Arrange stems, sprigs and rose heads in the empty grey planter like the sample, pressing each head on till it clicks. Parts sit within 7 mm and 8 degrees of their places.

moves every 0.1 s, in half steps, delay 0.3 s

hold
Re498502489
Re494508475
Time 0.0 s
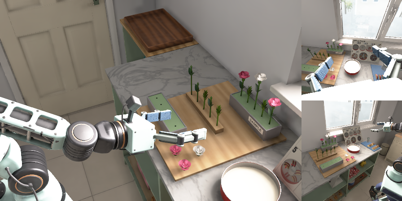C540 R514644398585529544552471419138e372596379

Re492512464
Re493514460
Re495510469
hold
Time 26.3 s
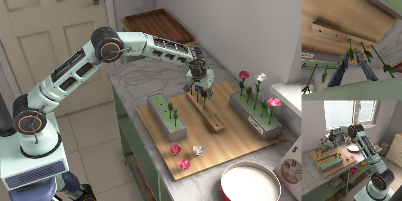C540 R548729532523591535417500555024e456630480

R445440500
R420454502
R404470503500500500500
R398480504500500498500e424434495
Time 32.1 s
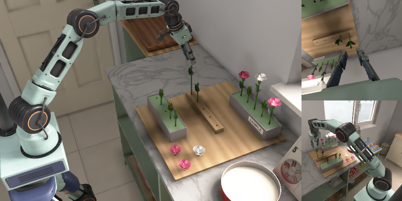C540 R533697559534593513464500593037e434622505

hold
R500516500500500500488
R500532500
R506542503
R511542504
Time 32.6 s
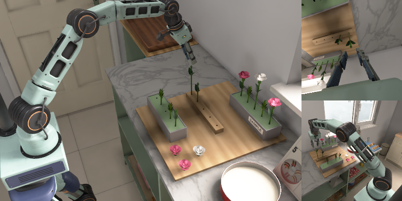C540 R533697559534593513464500593037e434622504

R513532504
R508520501
R502510500
hold
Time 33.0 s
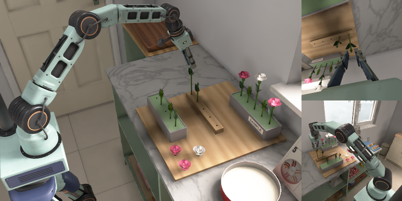C540 R534705560534593513464500593025e436625506

hold
R500500500500500500483
hold
hold
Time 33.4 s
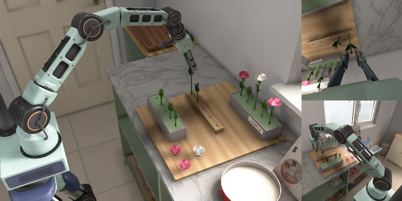C540 R535708560534593513464500593025e437626506

hold
hold
hold
R500498500500500500497
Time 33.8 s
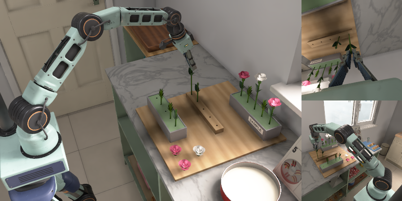C540 R535708560534593513464500593009e437626506

hold
hold
hold
hold
hold
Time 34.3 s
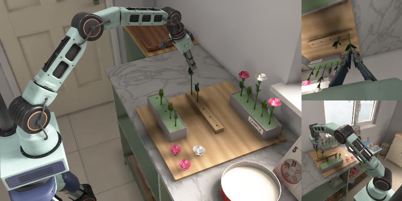C540 R535708560534593513464500593008e437626506

R500476500
R494450497
R479434478
R463438457e458442472
R450452436500500502500e446432462
R440470426499500504500
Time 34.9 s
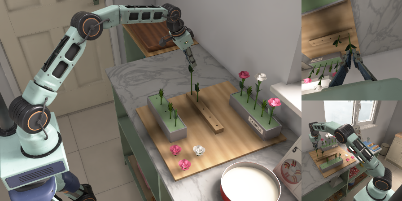C540 R535704560534593513464500593008e436624505

R437480422499500504500
R437482420499500504500
R437484420499500506500
R439486422
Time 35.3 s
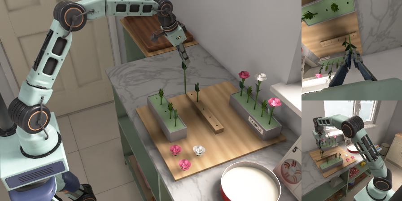C540 R525692547534593514464499593008e425610497

R445490429497500504500
R453492443497500504500
R473496467
R492500488
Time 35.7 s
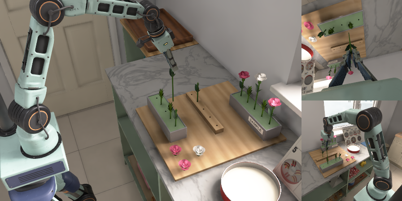C540 R511688530532594514464498593008e412598483

hold
R500500500
hold
hold
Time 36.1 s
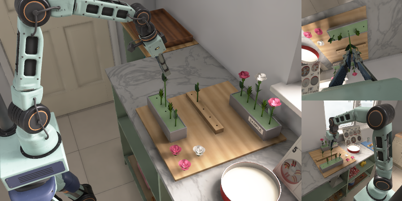C540 R504687522531594513463499593008e407595476

hold
R500512500
R498522500
R498522500
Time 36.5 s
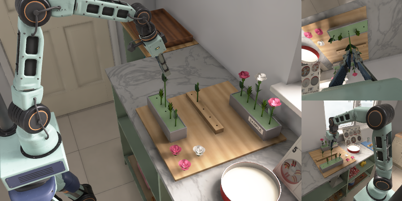C540 R504687522530594513464499593008e407595477

R500518500
R500520498
R500522500
R500524500
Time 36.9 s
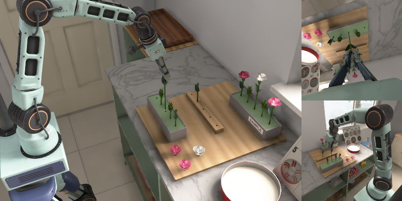C540 R504691522530594513464499593008e407595477

R500524500
R500516500
hold
hold
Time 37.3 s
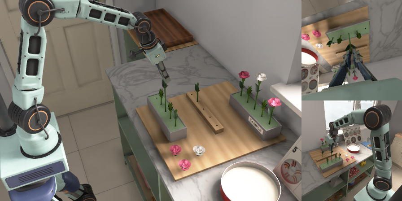C540 R504696522530594513464499593008e409596478

R500512498
R500526498
R500530500
R500524500
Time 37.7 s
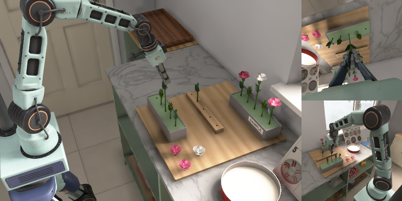C540 R504697522530594513464499593008e409596479

R500514500
R500506500500500500513
hold
hold
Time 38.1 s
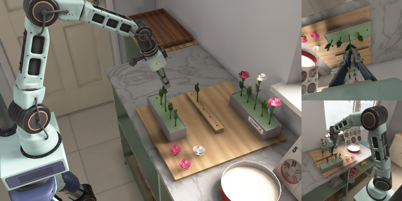C540 R504703521530594513464499593008e411597480

hold
hold
hold
R505476505500500500515
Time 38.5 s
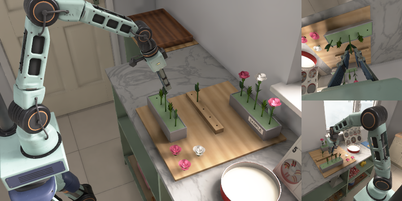C540 R504704521530594513464499593021e411597481

R514458511
R542476528
R569510547500500498500
R581532559
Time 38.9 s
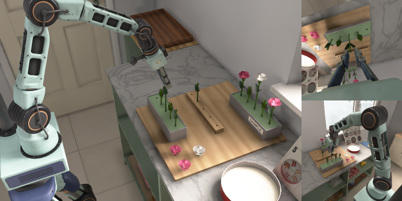C540 R505700522530594513464499593026e411597480

R581534557501500496500
R580534555501500494500
R580536555e558564551
R570532551503500496500
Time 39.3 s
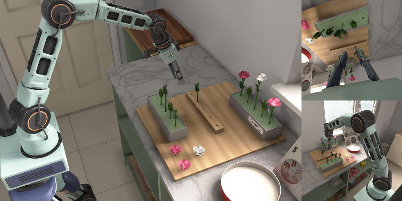C540 R519702532531594513464499593036e421603488

R557524543503500494500
R535512522
R515504509
R504500503
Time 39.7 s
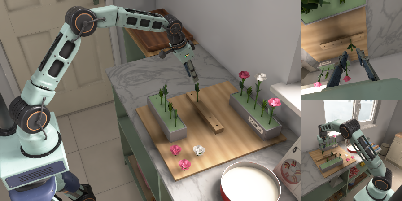C540 R534709542532594513464500593036e434617499

hold
hold
hold
hold
R503516494500500500488
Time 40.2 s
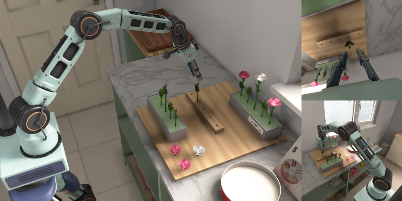C540 R538711546534593514464500593036e437622501

R508532489
R513542494
R514542502
R511532506
R508520503
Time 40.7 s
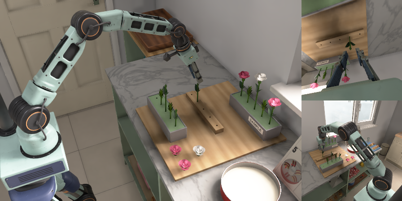C540 R539714544534593514464500593030e439623501

R504508501
hold
hold
R500500500500500500483
